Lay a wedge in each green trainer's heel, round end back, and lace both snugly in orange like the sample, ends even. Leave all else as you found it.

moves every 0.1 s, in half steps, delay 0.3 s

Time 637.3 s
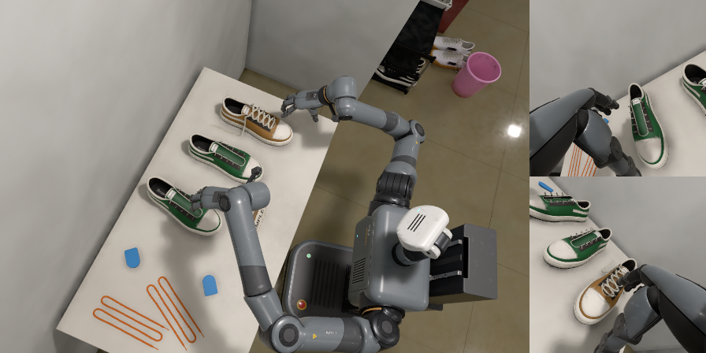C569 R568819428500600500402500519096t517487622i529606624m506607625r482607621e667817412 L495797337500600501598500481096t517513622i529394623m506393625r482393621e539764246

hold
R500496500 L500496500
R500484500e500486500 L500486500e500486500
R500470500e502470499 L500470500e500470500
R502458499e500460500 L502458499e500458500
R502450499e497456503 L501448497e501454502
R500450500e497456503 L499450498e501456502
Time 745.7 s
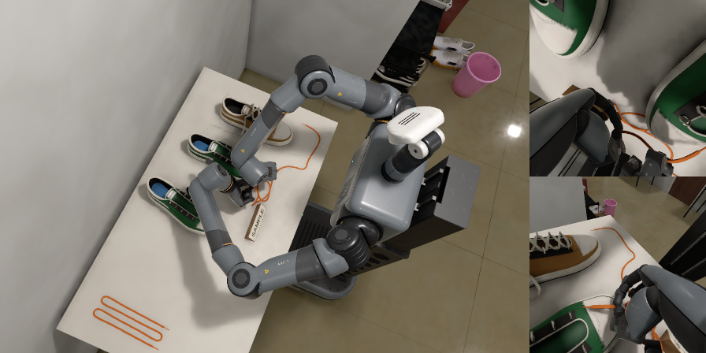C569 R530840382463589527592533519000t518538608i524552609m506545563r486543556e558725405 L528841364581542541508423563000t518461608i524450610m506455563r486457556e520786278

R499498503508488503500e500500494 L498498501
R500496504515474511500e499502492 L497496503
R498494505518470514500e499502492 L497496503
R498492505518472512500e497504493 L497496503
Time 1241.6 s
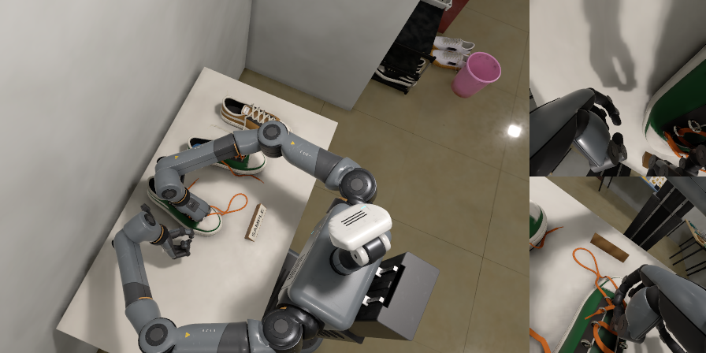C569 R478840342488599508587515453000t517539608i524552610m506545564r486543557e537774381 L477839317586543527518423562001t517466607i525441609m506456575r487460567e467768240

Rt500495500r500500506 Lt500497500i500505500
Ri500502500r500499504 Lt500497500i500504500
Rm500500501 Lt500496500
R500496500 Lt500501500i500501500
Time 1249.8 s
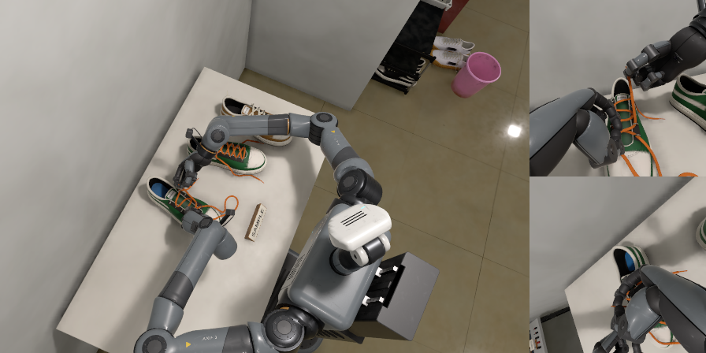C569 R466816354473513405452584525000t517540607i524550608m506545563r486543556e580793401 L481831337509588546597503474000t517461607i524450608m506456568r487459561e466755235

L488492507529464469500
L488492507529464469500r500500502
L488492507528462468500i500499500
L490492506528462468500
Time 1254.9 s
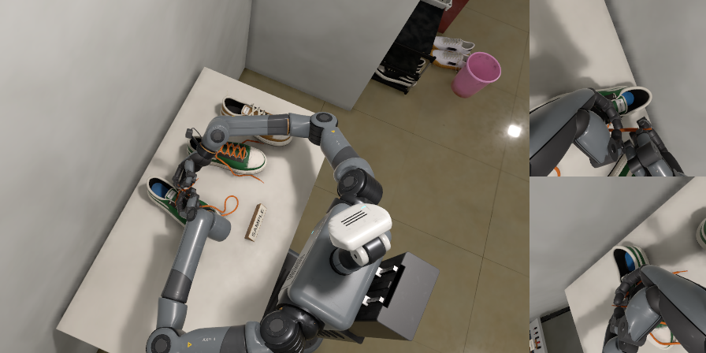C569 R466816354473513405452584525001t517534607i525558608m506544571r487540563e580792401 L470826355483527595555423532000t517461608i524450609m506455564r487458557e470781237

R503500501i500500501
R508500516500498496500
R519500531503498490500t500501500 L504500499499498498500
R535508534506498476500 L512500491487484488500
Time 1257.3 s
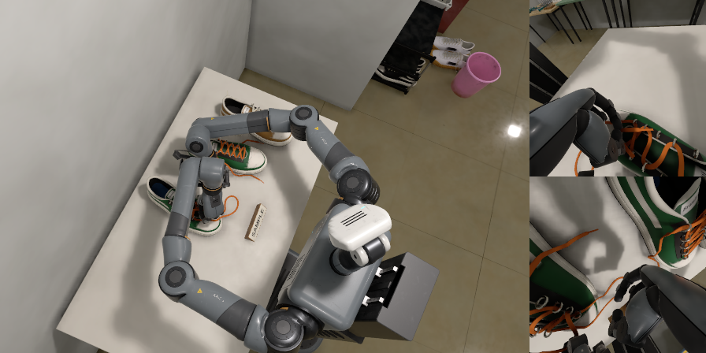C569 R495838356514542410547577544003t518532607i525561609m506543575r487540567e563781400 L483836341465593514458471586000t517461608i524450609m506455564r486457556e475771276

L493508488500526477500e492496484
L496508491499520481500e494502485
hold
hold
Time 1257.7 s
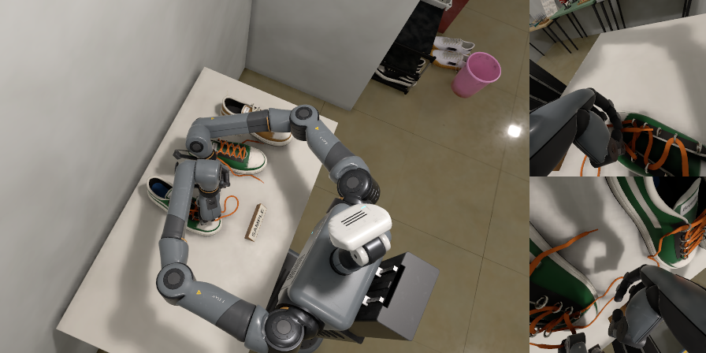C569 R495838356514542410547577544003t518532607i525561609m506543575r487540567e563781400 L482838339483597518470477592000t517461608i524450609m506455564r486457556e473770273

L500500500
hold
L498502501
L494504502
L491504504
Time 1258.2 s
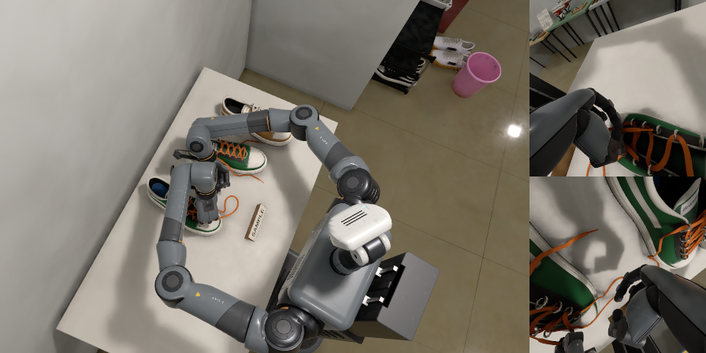C569 R495838356514542410547577544003t518532607i525561609m506543575r487540567e563781400 L482838339485597519471478593000t517461608i524450609m506455564r486457556e473770273

L488502502
L488500502500498500500
L490502502499494498500
L491502505499484496500
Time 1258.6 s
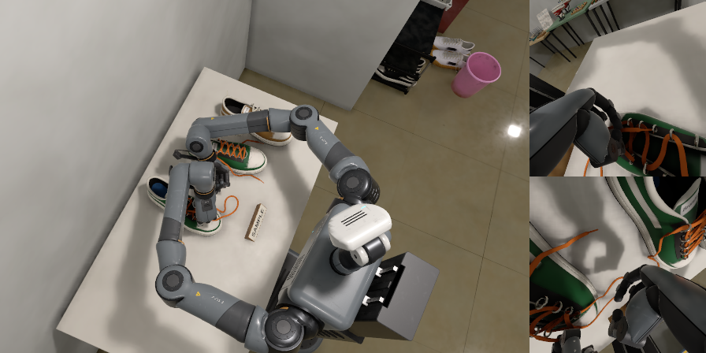C569 R495838356514542410547577544003t518532607i525561609m506543575r487540567e563781400 L480839339485597518471478593000t517461608i524450609m506455564r486457556e473770273

L493502509498472494500
L496500512497466493500
L496502512497464493500
L494500511497462493500
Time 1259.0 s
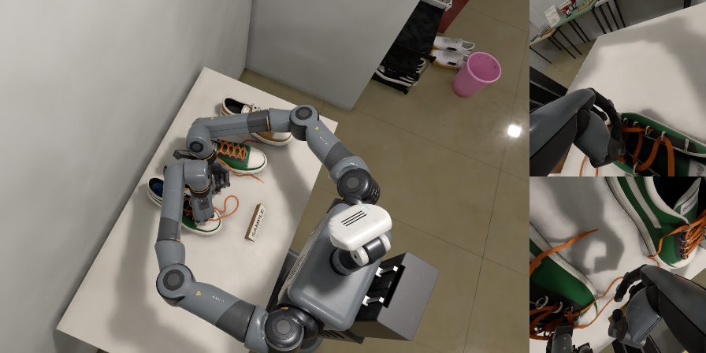C569 R495838356514542410547577544003t518532607i525561609m506543575r487540567e563781400 L478839340486598516459480589000t517461608i524450609m506455564r486457556e474771274

L488498509498462494500
L486498508500464496500
L484498504501468497500
L484496502501472497500
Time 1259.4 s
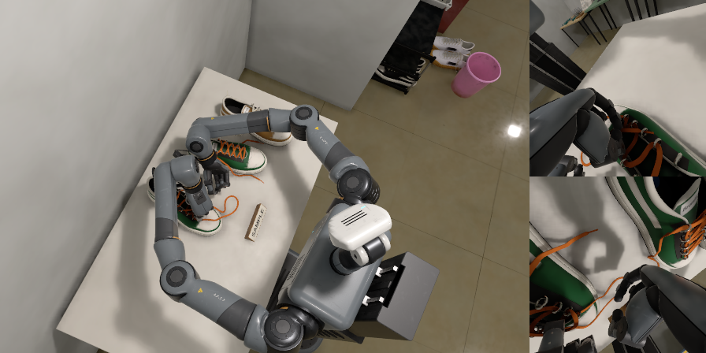C569 R495838356514542410547577544003t518532607i525561609m506543575r487540567e563781400 L477839343487599509435485574000t517461608i524450609m506455564r486457556e476774277

L481494501502478499500
L487494499500486500500
L495498498500494500500
hold
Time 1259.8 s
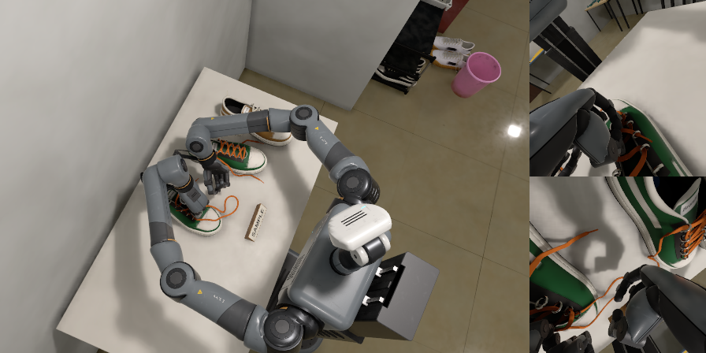C569 R495838356514542410547577544003t518532607i525561609m506543575r487540567e563781400 L473838343487599508420485559000t517461608i524450609m506455564r486457556e476775275

L500500500
hold
Rt500504501i500495500 Lt501496498i500503497r500500501
Lt500500499i500498499m500501504r500501504
Rt500504500i500494499 Lt500505500i501492500m500501508r500502508
Rt500503500i500494500 Lt500507500i501490500m500500508r500500507
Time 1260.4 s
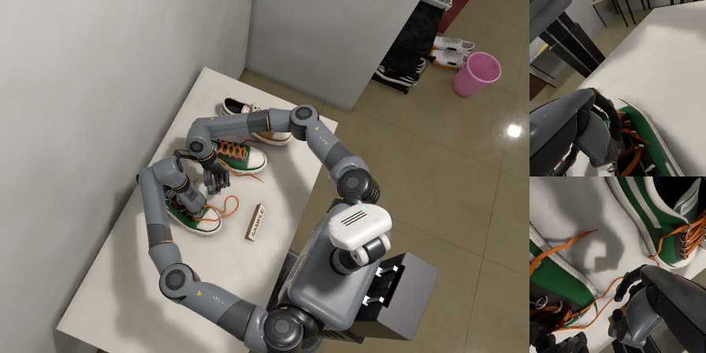C569 R495838356514542410547577544002t518533607i525560609m506543575r487540567e563781400 L472838343487599507419486556000t517461608i524450609m506455564r486457557e475775275

Rt500503500i500495500 Lt501507500i501491500m500500506r500500506
Rt500503500i500496500 Lt500504500i500496500m500500504r500501504
Rt500504500 Lt500501500
Rt500500499 Lr500501501
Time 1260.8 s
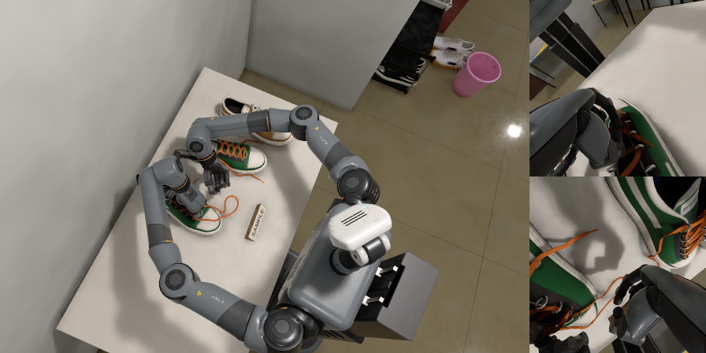C569 R495838356514542410547577544000t518537608i524553609m506543575r487540567e563781400 L472838343487599507419486556002t517467607i525440609m506456572r487458564e475775275

R494496496508490510500t500502498i500496498m500500499r500500499 L497488499502500499500m500500501
R484490491521474526500m500500497r500500497 L493468498504500499500
R477484490530462540500t501503499 L484460493515500494500
R474480489532458543500t501502499i500498499m500500497r500500497 L473470487531500486500
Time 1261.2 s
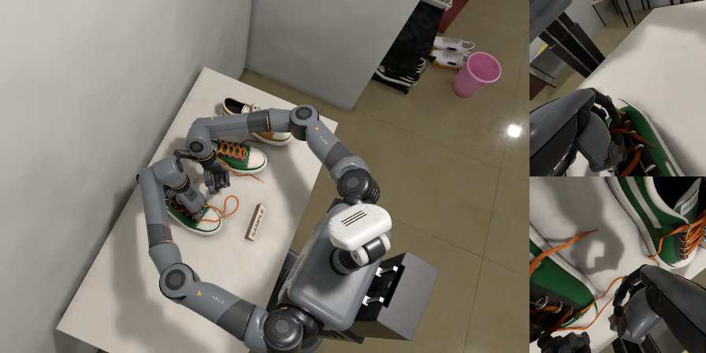C569 R495838356515543411546577544000t517539608i524551609m506543575r487540567e563780400 L472838343487599507419486557004t517468607i525439609m506456574r487460567e475774275

R475480486534458543500m500500497r500500498 L464482480541500478500
R475482486534458543500t500502499r500501498 L460486481546500476500
R478484487533458541500m500500498r500501498 L461486483549502477500
R480484488533458541500 L463486482549502477500
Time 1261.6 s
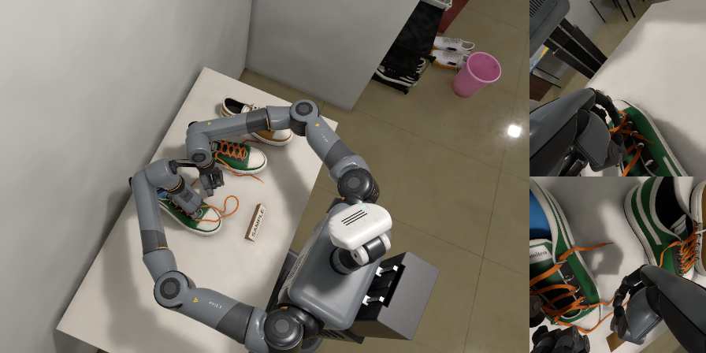C569 R490835354522566428509572569000t517539607i524550609m506543572r487540563e561773401 L468831342494597523418483554003t517468607i525439609m506456575r487460567e471774263

R480484488531458542500 L471490486536500482500
R480484486532458543500 L486496492516500492500
R479494485534458543500
R478504481534458543500
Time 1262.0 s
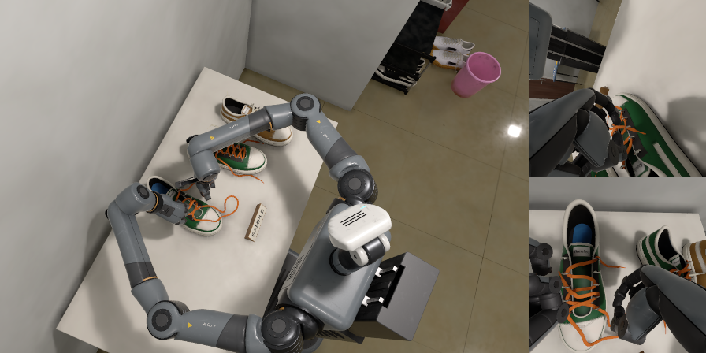C569 R485832353517588455465548580000t517539607i524550609m506544569r487541561e561766403 L460827339511583555415480548003t517468607i525439609m506456575r487460567e470780249

R478514476531458542500 L501500502500500500500
R475516475531458542500
R476518477530460540500
R479522480526466535500i500499499
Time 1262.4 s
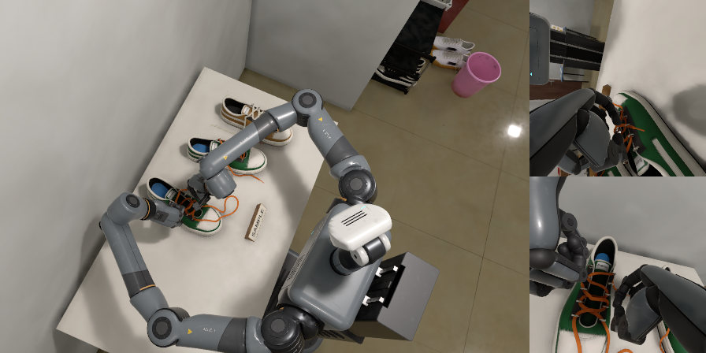C569 R478833349494598484427507568000t517539607i524550609m506543569r487541561e561763403 L460827339513581558414479548003t517468607i525439609m506456575r487460567e470780249

R486528486518476525500
R490532495i500498498
R490528502501498504500t501504498i500496497m500500499
R488514507t501505498m500500497r500501498
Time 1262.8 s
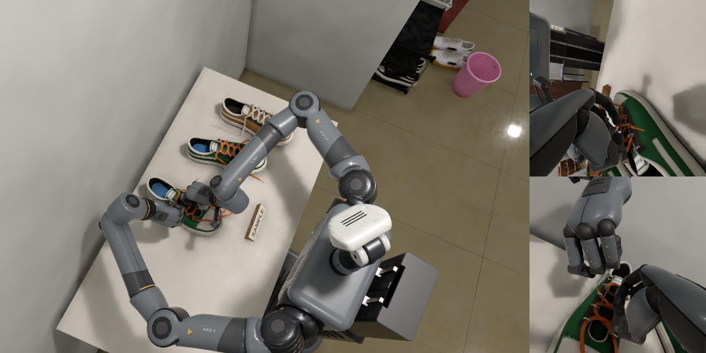C569 R473837345472596499414476546000t517539607i524550609m506543569r487541561e560766402 L460827339513580558414479547003t517468607i525439609m506456575r487460567e470780249

R487502511i500496498
R486496514m500500497r500501497
R487494511m500501498
Rm500501498r500501498
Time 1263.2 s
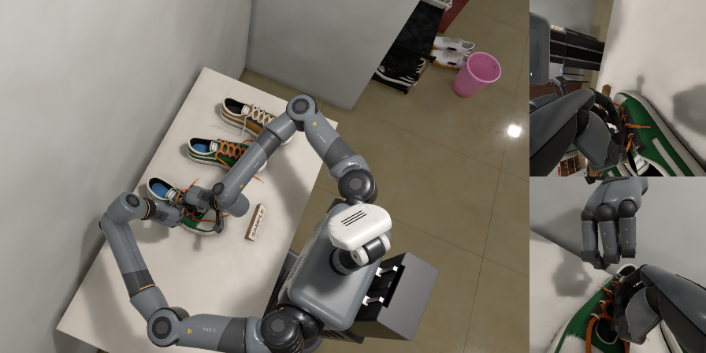C569 R471841346471596499414474544000t517540607i524550608m506544567r487542560e559768401 L459827339513580558414479547003t517468607i525439609m506456575r487460567e470780249

Rt501502499i500497499r500500499
Ri500498499m500500501r500499501
Rm500500502r500499502
Rt501502499m500500503r500499503
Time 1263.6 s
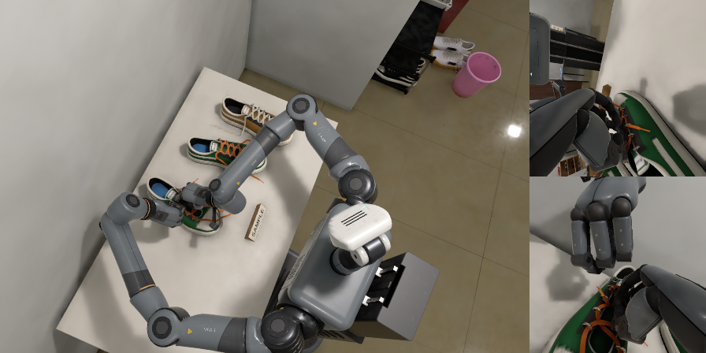C569 R469840348471596499414474545000t517540607i524550608m506544565r486543558e559768401 L460827339513580558414479547003t517468607i525439609m506456575r487460567e470780249

hold
Rm500500502
Rr500500501
L499510498504502500500
L496528495511504500500
L492540490516506498500
L489544489518508497500
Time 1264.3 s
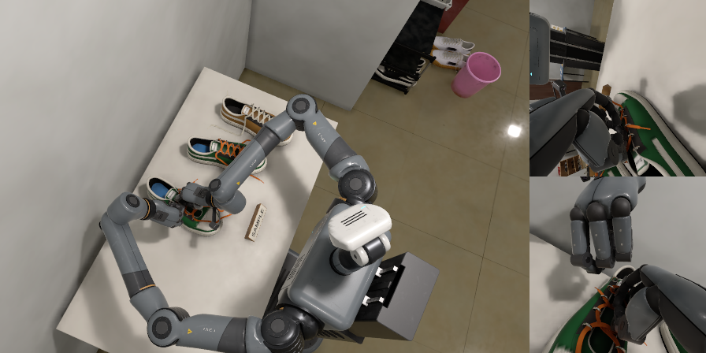C569 R469840348471596499414474545000t517539607i524550608m506544568r487541561e559768401 L459827339513580558415479548003t517468607i525439609m506456575r487460567e470781249

L493538494514508499500
L499530503508504499500
R501500502 L501524508504502500500
L503520514
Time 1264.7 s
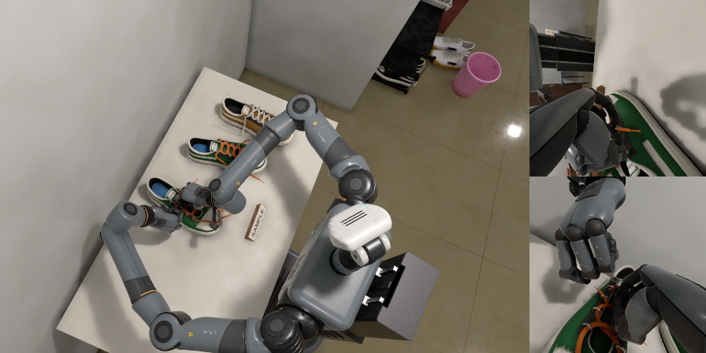C569 R469840348471596499414474545000t517539607i524550608m506544568r487541561e559768401 L458835337517573566417475549003t517468607i525439609m506456575r487460567e472786246

L503516514
L504510511
L503506507
hold
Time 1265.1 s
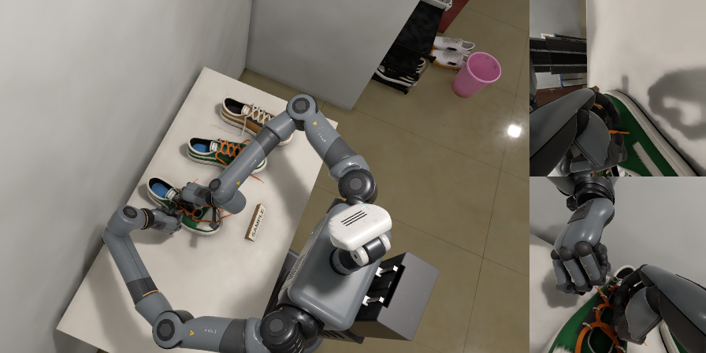C569 R469840348471596499414474545000t517539607i524550608m506544568r487541561e559768401 L458840340518571568418473550003t517468607i525439609m506456575r487460567e473788249

hold
L500500500
hold
Lt500495500i500505500
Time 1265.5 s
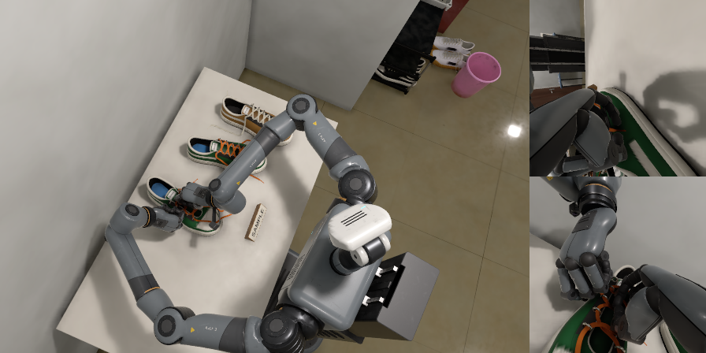C569 R469840348471596499414474545000t517539607i524550608m506544568r487541561e559768401 L459842341518571568418473550003t517468607i525439609m506456575r487460567e473788250

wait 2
Lt500497500i500505500
Lt500497500i500505500
Lt500497500
Lt500497500i500503500
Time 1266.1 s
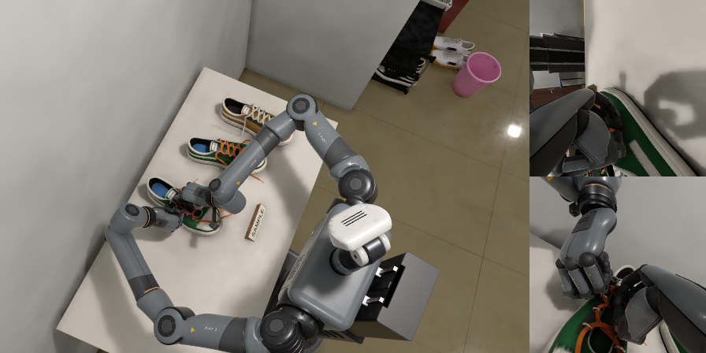C569 R469840348471596499414474545000t517539607i524550608m506544568r487541561e559768401 L459842341518571568418473550000t517463608i525446609m506456575r487460567e473788250

Lt500501500i500501500
R503490501 Lt501498498i500503498m500500499r500500499
R507474502498502501500 Li500503498m500500497r500500497
R513464499492508501500 L497496497503504503500t501495498i500504498
R519468495482514505500 L493488492510510509500t500498499i500502499m500500497r500500497
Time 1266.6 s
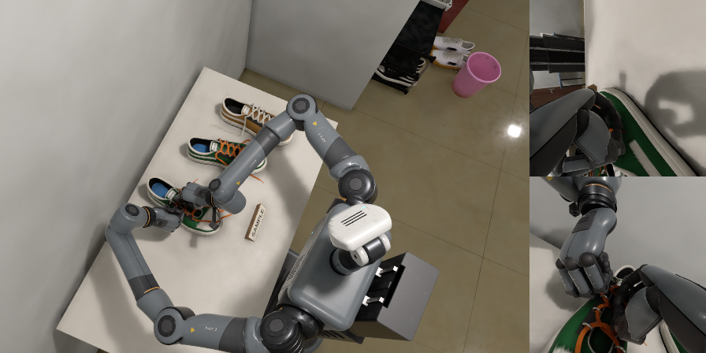C569 R469840348471596499414474545000t517539607i524550608m506544568r487541561e559767402 L459842341518571568418473550000t517461608i524448609m506456575r487460567e473788250

R524476491474520506500i500497499 L486484491519518516500t500498500m500500497r500500497
R527480487469526508500t501503499m500500499r500500499 L480486493529526525500i500502499m500500497
R527482487465530509500t501504498i500497498m500500498r500500498 L480486497535530529500r500499498
R529486487464530507500i500497498m500500497r500501497 L481484501536532531500
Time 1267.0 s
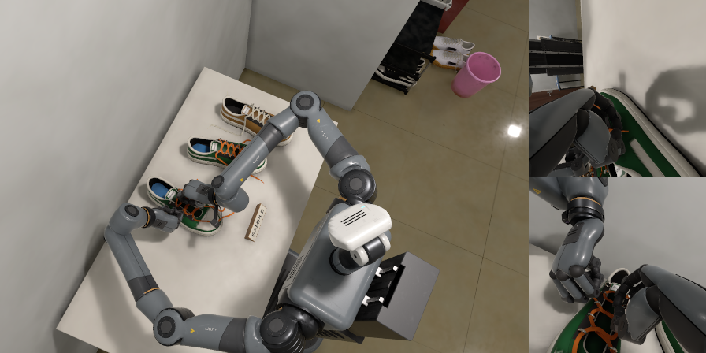C569 R472834348468594493419477553000t517539607i524550608m506544568r487541561e563766404 L457840340519568571422467552000t517460607i524449608m506456572r487460564e472787247

R524490489472522506500t501503499i500498499m500500497 L484480502536534533500
R510494494486510503500i500499499m500500499r500500499 L484474504536534533500
Rt500502499m500500502r500499501 L487472505536532533500
Ri500499499r500499502 L490472508536532531500
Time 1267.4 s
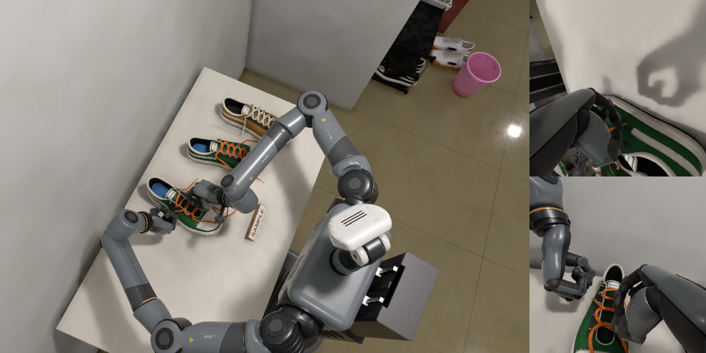C569 R478830344459588477433489574000t517539607i524549608m506544566r487542559e568770405 L453836340523553582445438556000t517461607i524449609m506456569r487459561e472786240

Rm500500503 L494470511536534531500
Rt501501499r500500502 L498468511536534533500
L501468513536534533500
L504470511536534533500
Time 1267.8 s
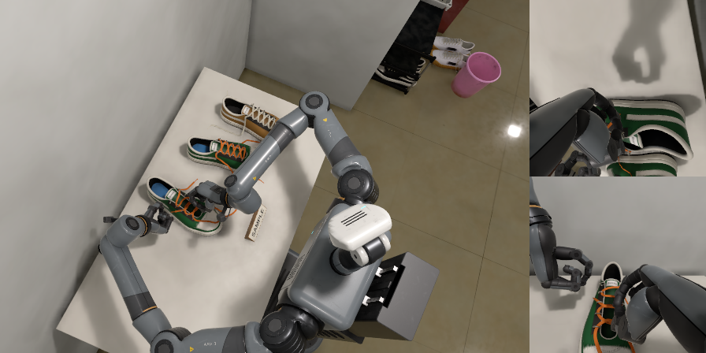C569 R478829344458587475435491576000t517539607i524550609m506544567r487541559e569770406 L451830342533537587477414545000t517461607i524449609m506456569r487459561e472786235

L505472513536532533500
L505472513536532531500
L508474514536534531500t500499499i500501499
L508476516536534533500
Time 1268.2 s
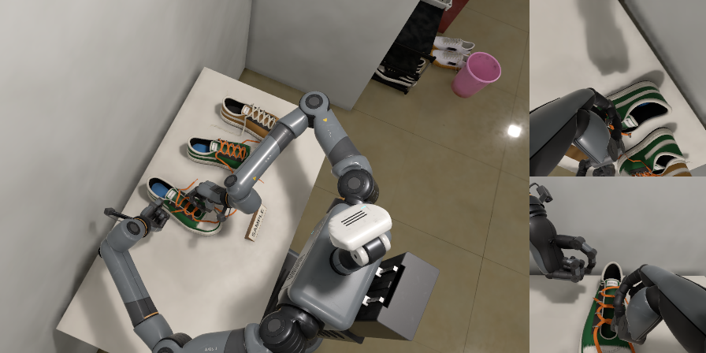C569 R478829344458587475435491576000t517539607i524550609m506544569r487541561e569770406 L452822344548523584509403522000t517461607i524449609m506456569r487459561e474788231

L509476518536534533500
L510476515536534531500
L509482512529524525500t501498499i500502499
L505492507515512511500
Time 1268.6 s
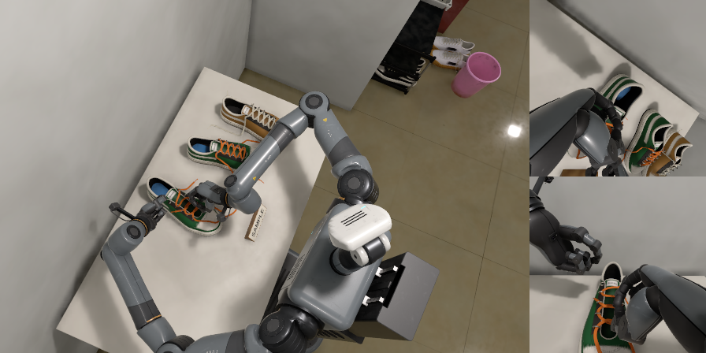C569 R478829344458587475435491575000t517539607i524550609m506544569r487541561e569770406 L455816348566515573537408486000t517461607i524449608m506456569r487459561e476792231

hold
L500500500500500500500
hold
Lt500499500i500501500
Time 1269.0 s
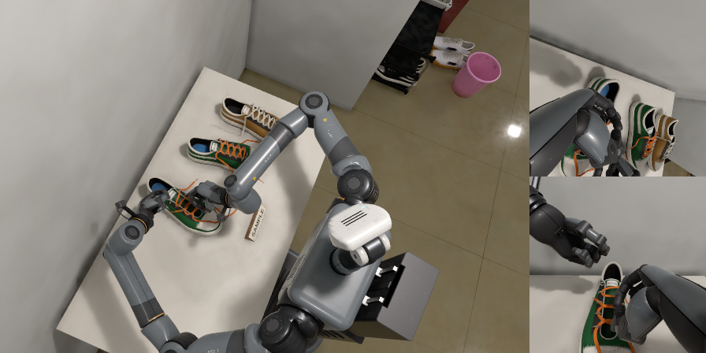C569 R478829344458587475435491575000t517539607i524550609m506544569r487541561e569770406 L456813349573514567544416469000t517461607i524449608m506456569r487459561e477794232

Lt500502500i500497500m500500502r500501503
Lt500506500i501492500m500500505r500501505
Lt500507500i501491500m500500505r500501505
Lm500500504
hold
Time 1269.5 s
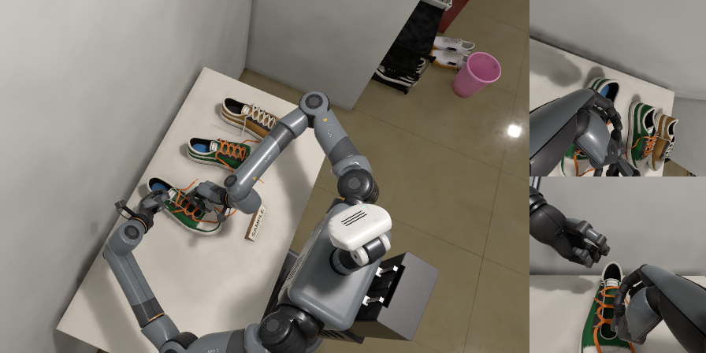C569 R478829344458587475435491575000t517539607i524550609m506544569r487541561e569770406 L456813349573514567544416469000t517463607i525447608m506456571r487460564e477794232

hold
hold
R505500513512492498500 L499490498
R511502534531476492500 L497470499497496497500
R504508533541466490500 L499470496488488492500
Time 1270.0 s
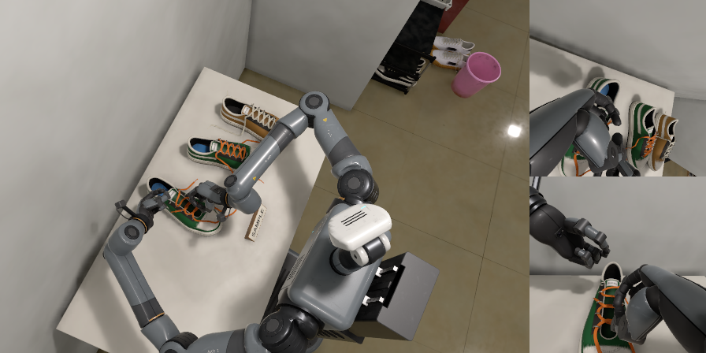C569 R478829344458587475435491575000t517539607i524550609m506544569r487541561e569770406 L456813349573514567544416469003t517468607i525440609m506456575r487460566e477794232

R486518508539468491500 L503490492478478483500
R471526486531476492500 L505508490471472475500
R464532473523482493500 L501514487468468474500
R470536477514488497500 L504514488468468474500
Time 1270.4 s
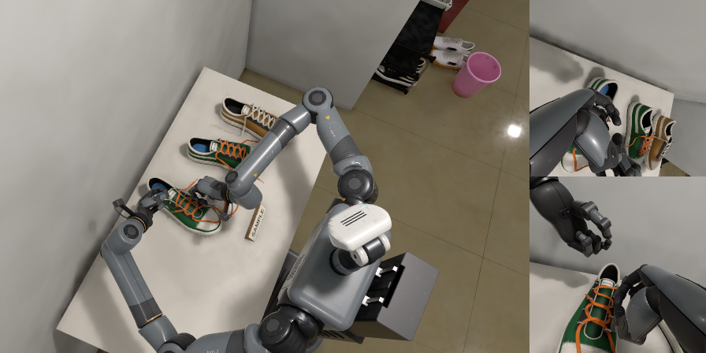C569 R479831349466593489422479559000t517539607i524550609m506544569r487541561e568764406 L456809349569515571542412477003t517468607i525440609m506456575r487460566e475790230

R484534491 L506512489468468474500e494486500
R493526503 L509512490468468472500
R490510508 L508510493468468472500
R485500512t501503499i500497498 L505512492466468474500
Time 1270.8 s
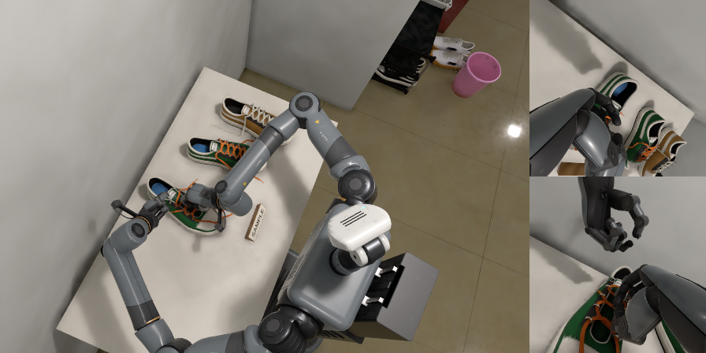C569 R473838345471596499415474546000t517539607i524550609m506544569r487541561e560768402 L456812346554520582525403507003t517468607i525440609m506456575r487460566e474786229

R484496513t501504498i500496497m500500499r500500499 L505514490466468474500
R489496511t501505499i500495498m500500497r500501497 L505514490468468474500
R496496506 L505512492468468472500
Rt501504499i500497499m500500497 L508512493468468472500
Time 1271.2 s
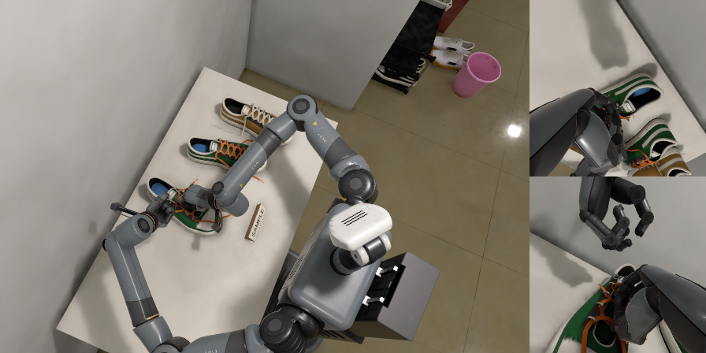C569 R470840347471596499415474546000t517539607i524550608m506544569r487541561e559768401 L457815345538532587500406534003t517468607i525440609m506456575r487460566e472783231

Rt501502499i500498499m500500499 L506512493468468474500
R500500500m500500501r500499501 L504512494468468474500
Rm500500502r500499502 L504512494468468472500
Rm500500503 L503512492466468474500
